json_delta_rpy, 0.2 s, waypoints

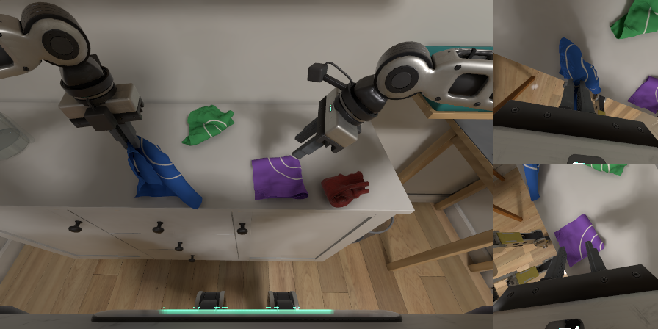R 406 -118 950, 12 46 -88, 97 -25 0, 37. L 407 250 959, 0 0 -100, 19 -98 0, 8. Base. Head 0 54. Camera 113 0 1286, 58 0 -81, 0 -100 0

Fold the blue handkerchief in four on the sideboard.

{"right": {"position": {"x": -0.5, "y": 9.7, "z": -1.2}, "rotation": {"roll": 1.7, "pitch": -0.5, "yaw": 0.7}, "grip": 0.33}, "left": {"position": {"x": 0.5, "y": -6.1, "z": 7.2}, "rotation": {"roll": 0.0, "pitch": 0.0, "yaw": 6.5}, "grip": 0.04}}
